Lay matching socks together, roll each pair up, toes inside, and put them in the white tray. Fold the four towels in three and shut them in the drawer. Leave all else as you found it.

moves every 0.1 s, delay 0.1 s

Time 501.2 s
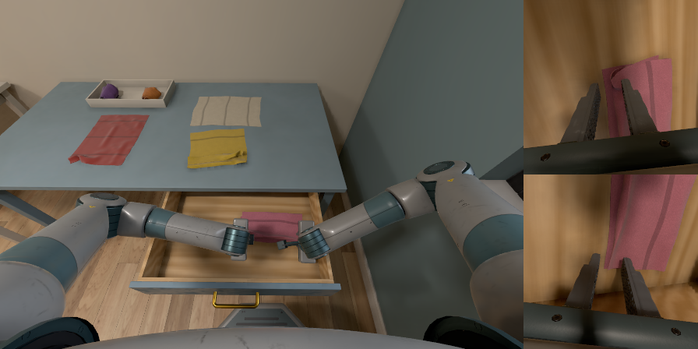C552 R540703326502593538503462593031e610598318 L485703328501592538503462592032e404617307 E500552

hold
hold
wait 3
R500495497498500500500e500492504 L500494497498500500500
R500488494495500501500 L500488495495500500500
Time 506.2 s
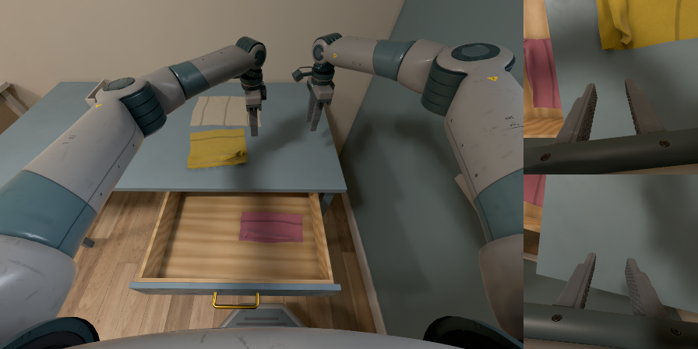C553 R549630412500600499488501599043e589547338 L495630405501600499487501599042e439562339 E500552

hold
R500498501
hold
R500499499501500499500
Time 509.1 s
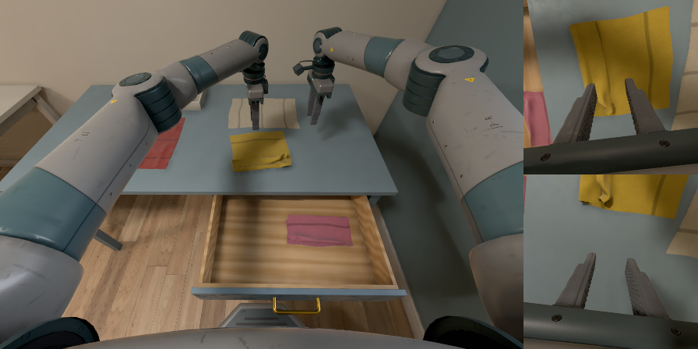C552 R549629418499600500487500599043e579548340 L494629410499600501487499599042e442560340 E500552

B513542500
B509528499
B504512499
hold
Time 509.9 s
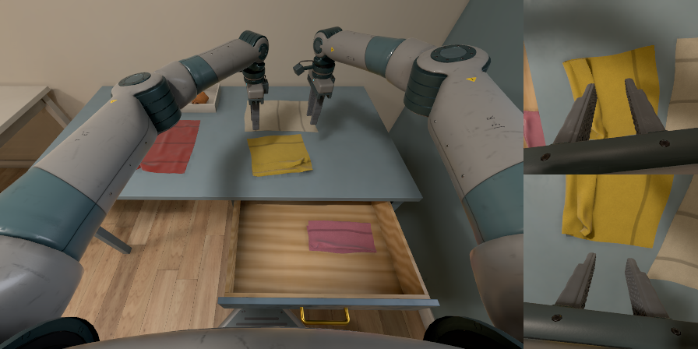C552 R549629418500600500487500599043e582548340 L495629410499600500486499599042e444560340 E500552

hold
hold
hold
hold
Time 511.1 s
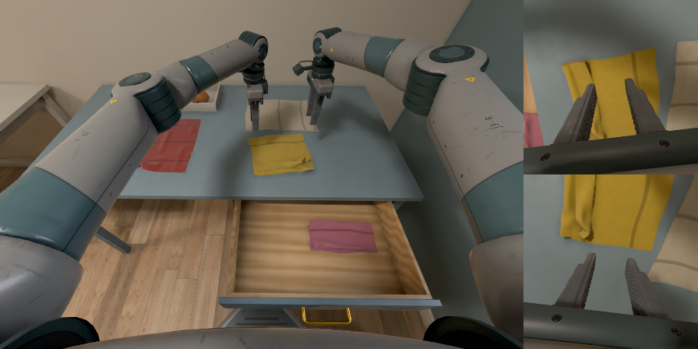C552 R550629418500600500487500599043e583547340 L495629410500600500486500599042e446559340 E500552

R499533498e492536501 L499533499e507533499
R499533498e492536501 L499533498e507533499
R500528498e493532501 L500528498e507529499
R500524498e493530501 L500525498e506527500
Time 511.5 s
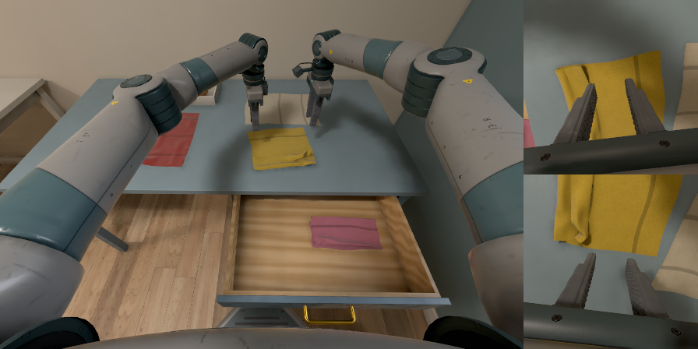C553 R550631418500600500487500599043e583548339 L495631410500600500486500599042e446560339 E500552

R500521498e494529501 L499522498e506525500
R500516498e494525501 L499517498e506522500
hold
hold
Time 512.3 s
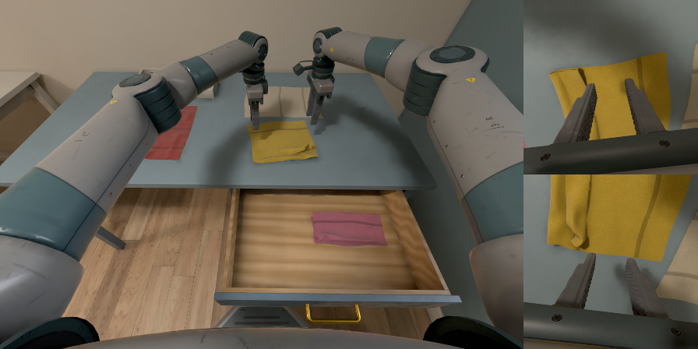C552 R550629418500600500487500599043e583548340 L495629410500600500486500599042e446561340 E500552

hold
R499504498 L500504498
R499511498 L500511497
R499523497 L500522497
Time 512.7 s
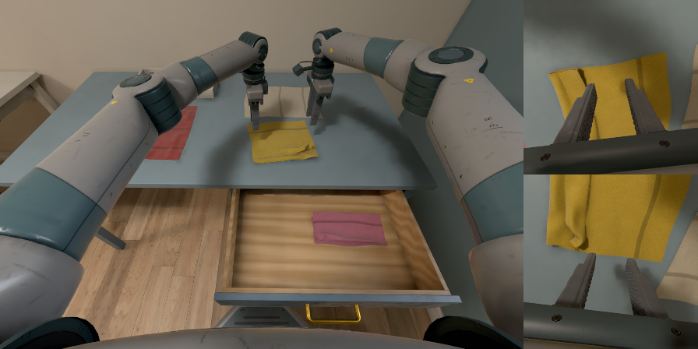C552 R550630418500600500487500599043e583549339 L495630410500600500486500599042e446561340 E500552

R499532498500499500500 L500532497500499500500
R498539498 L500539497
R498542497500499500500 L501542496
R497538497 L500537497
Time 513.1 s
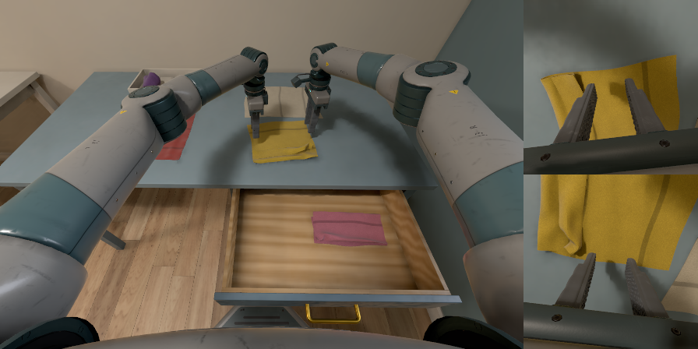C553 R549643418500600499486501599043e580557340 L496643409500600500486500599042e448568338 E500552

R498530497501499500500 L500530497
R499519498 L500519497
hold
hold
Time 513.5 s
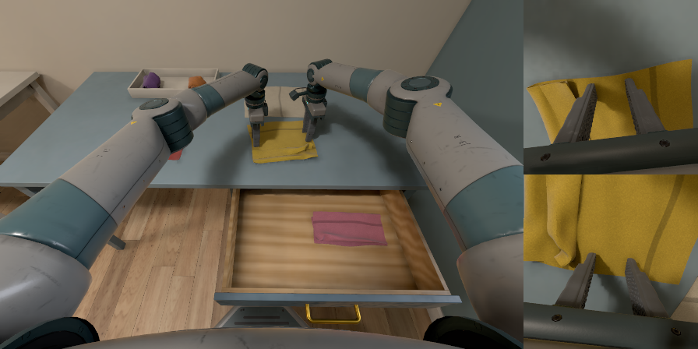C553 R549651417500600500485500599043e579561339 L496651409499600500485500599042e450572337 E500552

hold
hold
R499500498 L499500499
R499501498 L499501499
R499503498 L499503498
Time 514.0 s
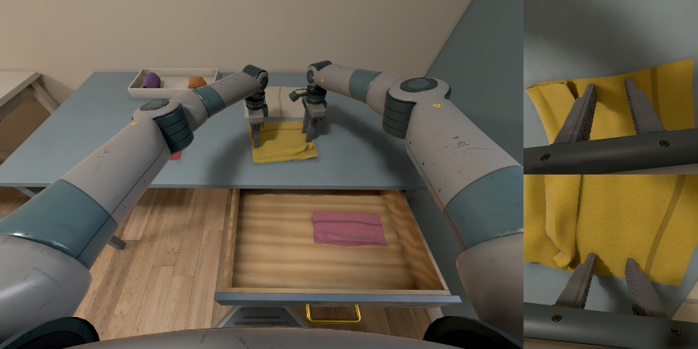C552 R549652417500600500485500599043e579562339 L496652409499600500486500599042e450573337 E500552

R500503498 L499504498
hold
hold
hold
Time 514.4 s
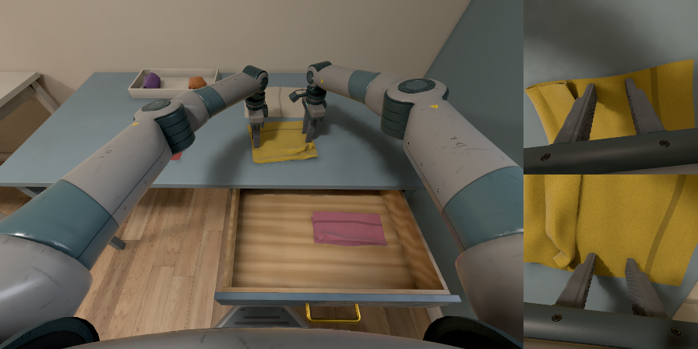C552 R549652418500600500485500599043e578563340 L496652410500600500486500599042e451573338 E500552

hold
hold
L499503498
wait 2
R499503498500500500494 L499503498500499500496
R499502498
hold
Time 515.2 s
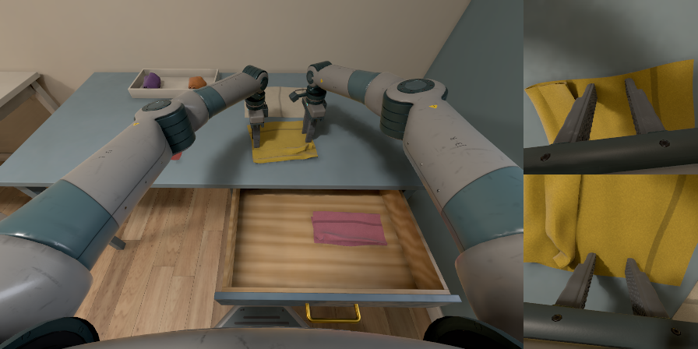C552 R549652418500600500485500599042e578563340 L496652410500600500485500599038e451573338 E500552

L499502498
R500502498500500500494 L499502498500500500493
hold
hold
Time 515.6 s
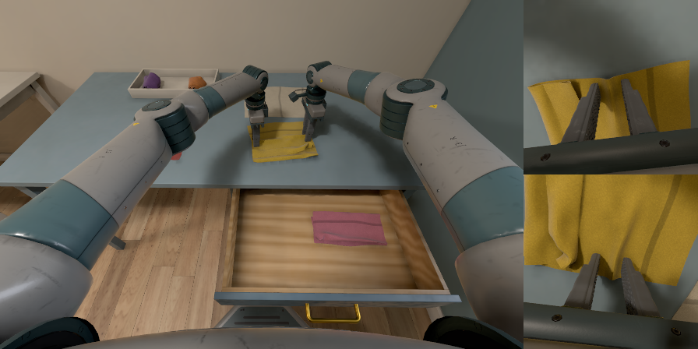C552 R549652418500600500485500599032e578563340 L496652410499600500485500599031e451573338 E500552

R500501498
L499503498
hold
R500502498 L499502498
hold
hold
L499503498
hold
hold
L499502498
hold
hold
L499503498
hold
hold
L499502498
hold
hold
L499503498
hold
R500501498
L499502498
R500502498
hold
L499503498
hold
hold
L499502498
hold
hold
L499503498
hold
hold
L499502498
hold
L499503498
hold
hold
L499502498
hold
hold
L499503498
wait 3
L499502498
hold
R500502498500500500493 L499503498500500499494
hold
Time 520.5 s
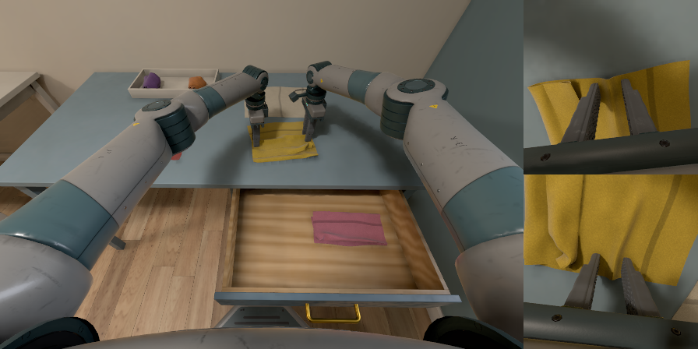C552 R549652418500600500485500599032e578563340 L496652410499600500485500599031e451573338 E500552

hold
R500501498 L499502498500500500500
hold
R500502498
L499503498
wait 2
L499502498
hold
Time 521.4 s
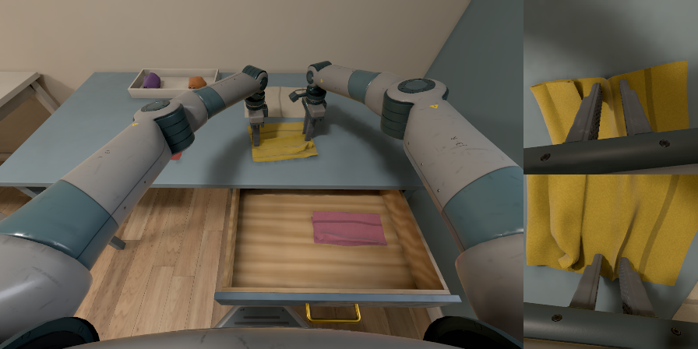C552 R549652418500600500485500599025e578563340 L496652410500600500485500599026e450573338 E500552

hold
L499503498
hold
hold
L499502498
hold
hold
L499503498
hold
hold
L499502498
hold
L499503498
hold
hold
L499502498
hold
hold
L499503498
hold
hold
L499502498
hold
L499503498
hold
hold
L499502498
hold
hold
L499503498
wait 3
L499502498
hold
L499503498
hold
hold
L499502498
R500501498500500500494 L499502498500500500493
R500502498 L499503498
hold
hold
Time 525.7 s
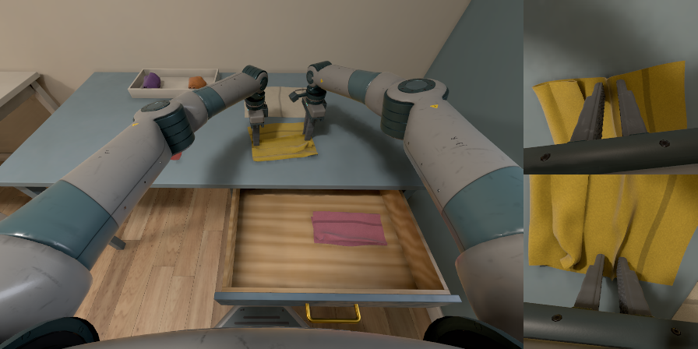C552 R549652418500600500485500599019e578563340 L496652410500600500485500599019e450573338 E500552

L499502498
hold
L499503498
hold
hold
hold
L499502498
hold
L499503498
hold
hold
L499502498
hold
L499503498
hold
hold
hold
L499502498
hold
L499503498
hold
hold
R500501498
L499502498
R500502498
L499503498
hold
hold
L499502498
hold
L499503498
hold
hold
hold
L499502498
hold
L499503498
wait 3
L499502498
hold
L499503498
hold
hold
L499502498
R500502498500500500493 L499502498500500500494
L499503498
hold
hold
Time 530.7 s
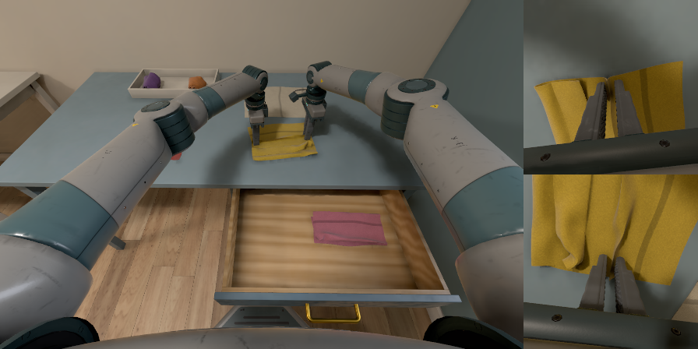C552 R549652418500600500485500599012e578563340 L496652410500600500485500599013e450574338 E500552

R500502498500500500496 L499502498500500500495
hold
L499503498
hold
L499503498500500500495
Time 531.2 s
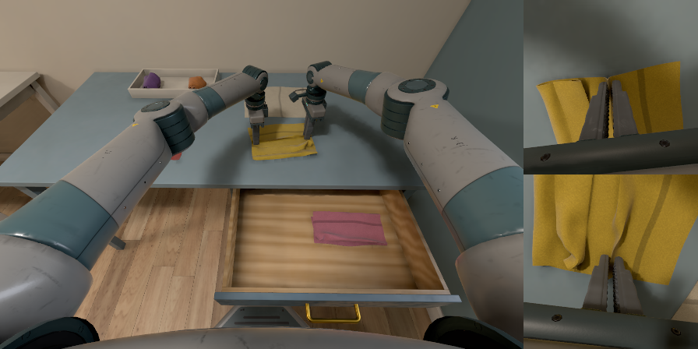C552 R549652418500600500485500599008e578562340 L496652410500600500485500599006e450574338 E500552

hold
L499502498
hold
hold
L499503498
hold
hold
hold
L499502498
hold
L499503498
hold
hold
hold
L499502498
hold
L499503498
hold
hold
hold
L499502498
hold
L499503498
hold
hold
L499502498
hold
L499503498
hold
hold
hold
L499502498
hold
L499503498
hold
hold
L499502498
hold
L499503498
hold
hold
L499502498
hold
L499503498
hold
hold
hold
L499502498
hold
L499503498
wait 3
L499502498
hold
hold
R500501498 L499501498
R500499498 L499500498
hold
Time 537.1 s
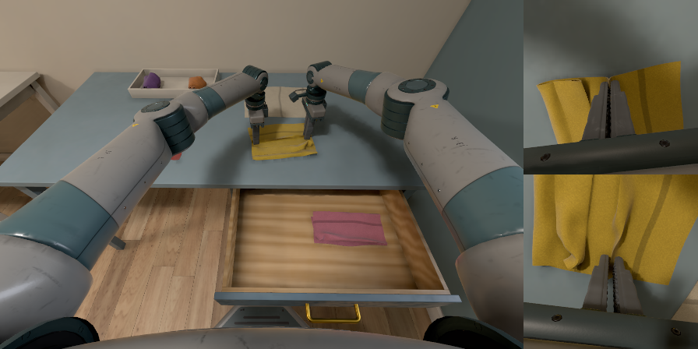C552 R549652418500600500485500599008e578562340 L496652409500600500486500599003e450574338 E500552

R500499498500500500495 L499499498
hold
hold
hold
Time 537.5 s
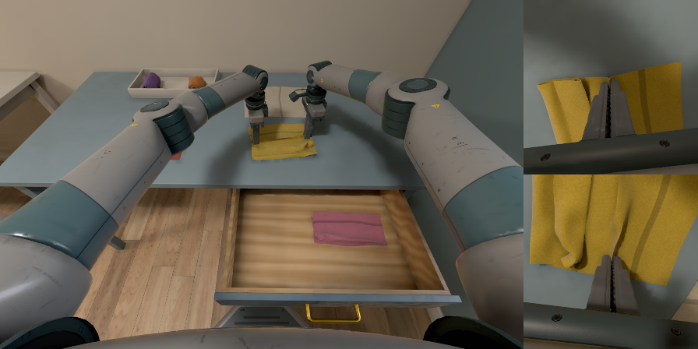C552 R549652418500600500485500599002e578562340 L496652409500600500485500599003e450574337 E500552

hold
R499492497 L499492498
R499483497 L499483498
R499470497 L499470497500499500500
R499460495 L499461496
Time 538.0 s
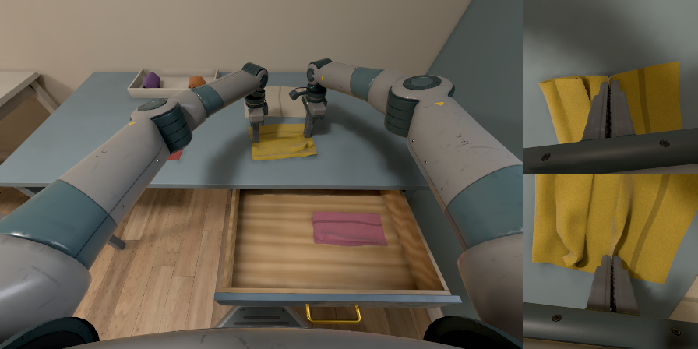C553 R549649417500600500485500599002e579561339 L496649409500600500486500599003e449573337 E500552

R499454494 L500455496
R499452493499501500500 L500453495
R499453492 L499453493500501500500
R498454490499502500500 L498454492
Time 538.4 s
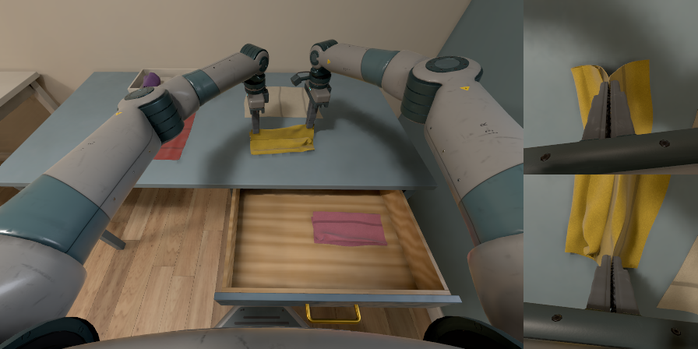C552 R549634416500600500485500599002e584552339 L496634408500600500485499599003e445567339 E500552

R498454487 L497454490499502500500
R498454485 L497455488e493477502
R498455483500501501500 L497455486499502500500e492478502
R498456482500502501500 L497456485e490477501
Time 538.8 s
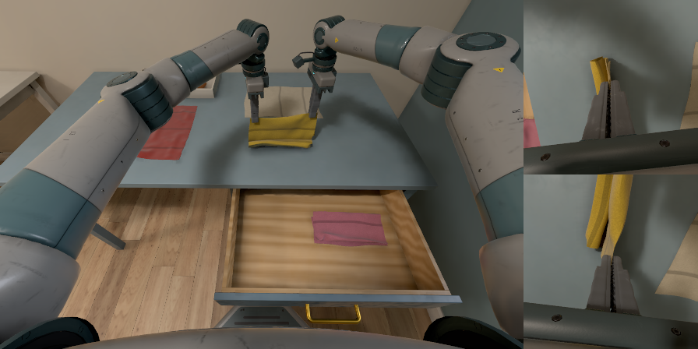C552 R548619412500600500487500599002e589543338 L496619405500600500487500599003e441560340 E500552

R497456480 L497456483500502499500
R497457479500502500500 L496457482500502500500
R496458476499502500500 L495458480
R496460474499502500500 L495460478499502500500
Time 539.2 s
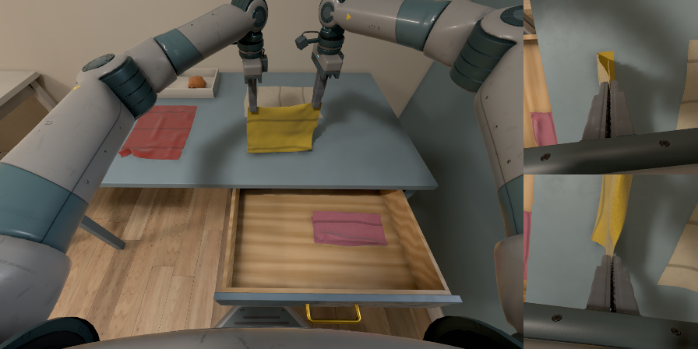C552 R548605406500600501489499599002e595534335 L495605400500600501489499599003e435552340 E500552

R495461472499502500500 L494462476499502500500e485475498
R494463470500502500500 L494464474499502500500e483471497
R494467466500502500500 L493466471500502500500e480466496
R493471463500503500500e513479489 L492471467499503500500e478472494
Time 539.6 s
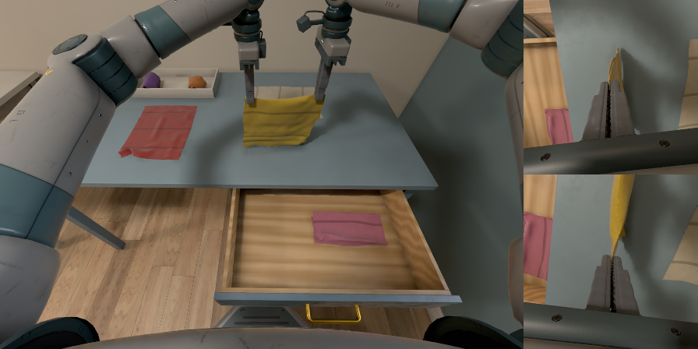C552 R546592397500600500491499600002e601526332 L493592393500600501491499600003e430544339 E500552

R492478459499503500500 L491478464e476472493
R491484457499503500500 L491484461499503500500e474479492
R491489455499502500500 L490489460e473487492
R490492454499502500500 L490493458499503499500e474495493
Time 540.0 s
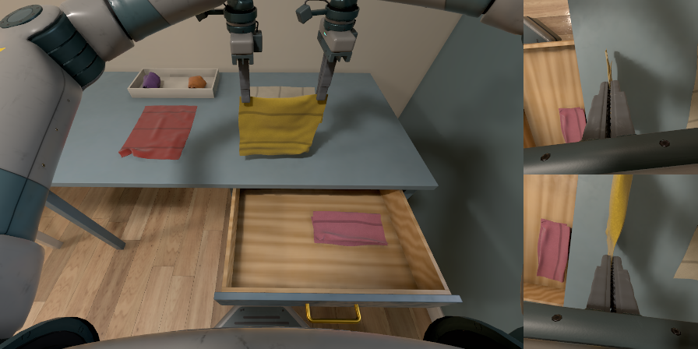C552 R544585384500600501495499600002e607519327 L490585381500600501494499600003e421534337 E500552

R490494453499502500500 L490495457
R490495453499502500500 L490496457499503500500
R490496453499502500500 L489496457
R490497454499502500500 L490497458499502500500
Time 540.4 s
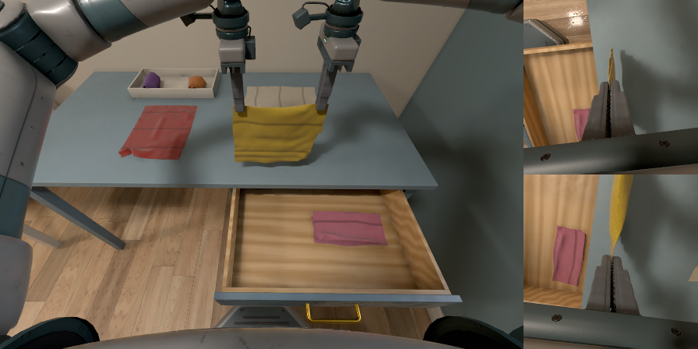C552 R541583369500600501497499600002e612515324 L487583368500600501497499600003e412533334 E500552

R491499461499502500500 L491498464
R493499469 L493499471499501500500
R496499481 L496500482
hold
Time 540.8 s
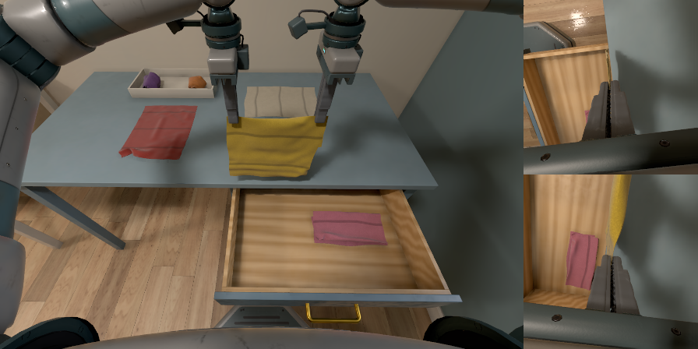C552 R538583357500600500499500600002e615514321 L485583357500600500498500600003e405533333 E500552

hold
hold
hold
hold
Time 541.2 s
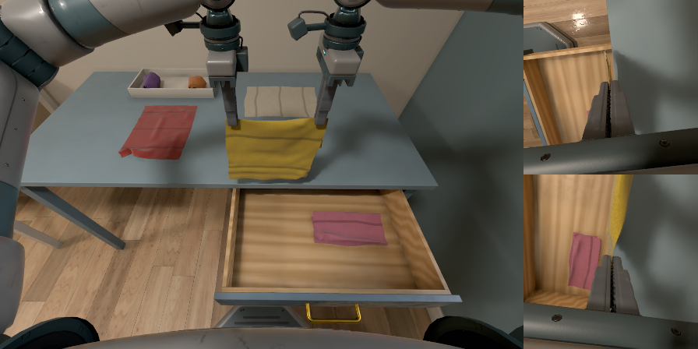C552 R538583356500600500499500600002e615513321 L484583355500600500498500600003e405533332 E500552

hold
hold
hold
hold
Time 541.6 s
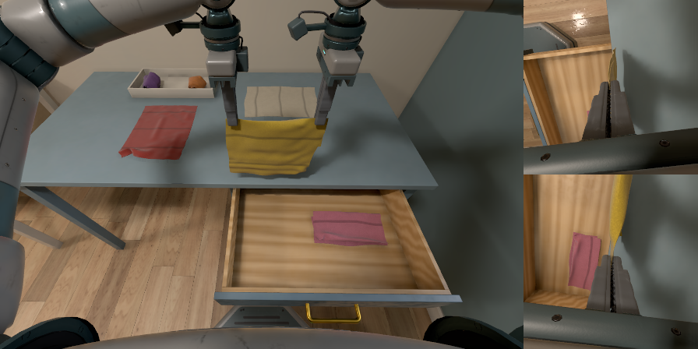C552 R538583356500600500499500600002e615513321 L485583355500600500498500600003e405533332 E500552

hold
hold
hold
hold
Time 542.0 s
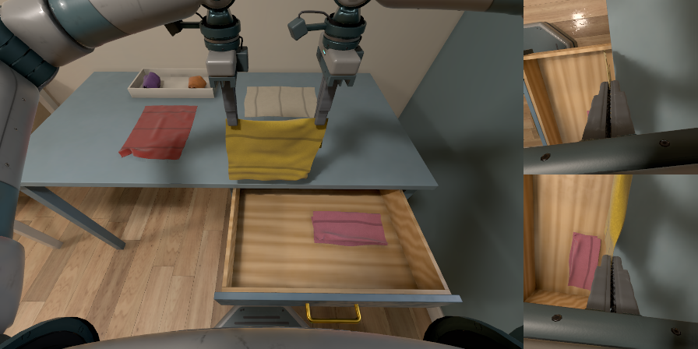C552 R538583356500600500499500600002e615513321 L485583355500600500498500600003e405533332 E500552

hold
hold
hold
hold
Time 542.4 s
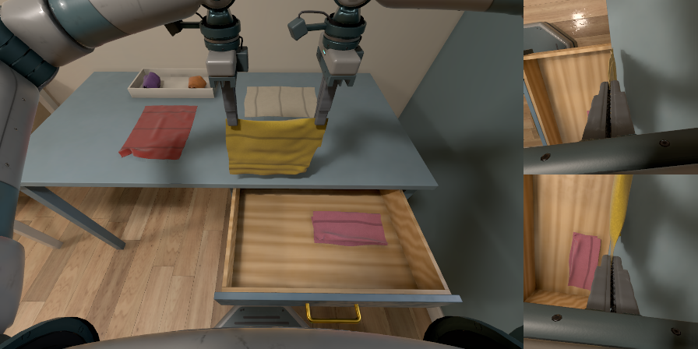C552 R538583356500600500499500600002e615513321 L485583355500600500498500600003e405533332 E500552

hold
hold
hold
hold
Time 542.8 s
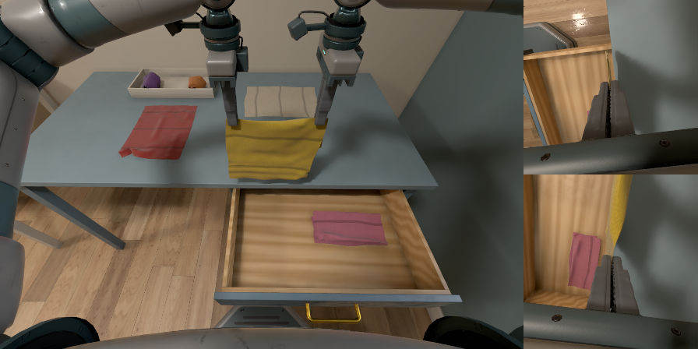C552 R538583356500600500499500600002e615513321 L484583355500600500498500600003e405533332 E500552

hold
hold
hold
hold
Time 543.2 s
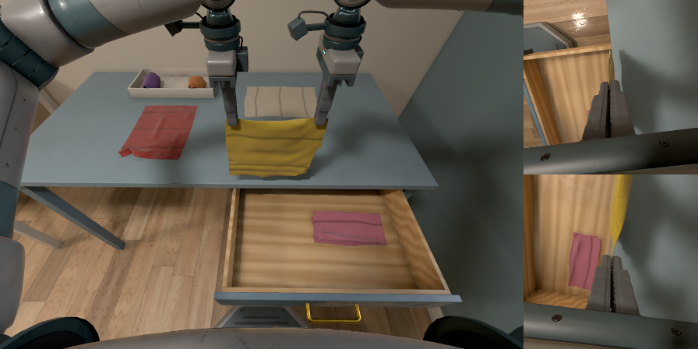C552 R538583356500600500499500600002e615513321 L484583355500600500498500600003e405533332 E500552

hold
hold
hold
hold
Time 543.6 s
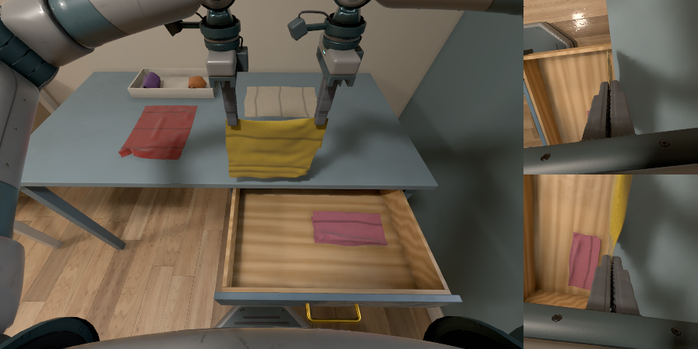C552 R538583356500600500499500600002e615513321 L484583355500600500498500600003e405533332 E500552

hold
hold
hold
hold
